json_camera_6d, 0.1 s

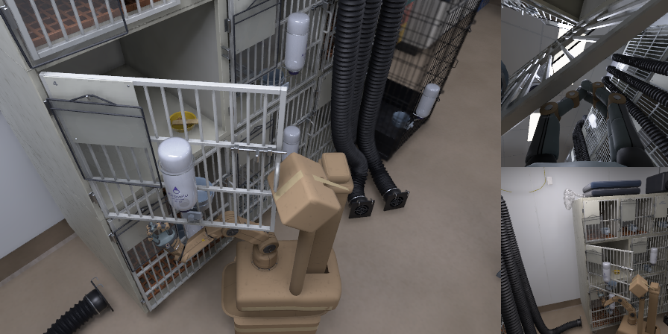R -314 193 1222, -28 -56 -78, -87 49 -4, 0, tips 0 -3 120, 10 2 122, -10 3 122. Camera 1973, 0 -69 -73
{"arm": {"position": [-0.314, 0.193, 1.222], "rotation": [-0.405, -0.668, 0.624, -0.871, 0.489, -0.042], "gripper": 0.000, "thumb": [0.000, -0.003, 0.120], "index": [0.010, 0.002, 0.122], "middle": [-0.010, 0.003, 0.122]}}

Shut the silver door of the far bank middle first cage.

{"arm": {"position": [-0.315, 0.192, 1.223], "rotation": [-0.397, -0.671, 0.626, -0.875, 0.483, -0.037], "gripper": 0.000, "thumb": [0.000, -0.004, 0.120], "index": [0.010, 0.002, 0.122], "middle": [-0.010, 0.003, 0.122]}}
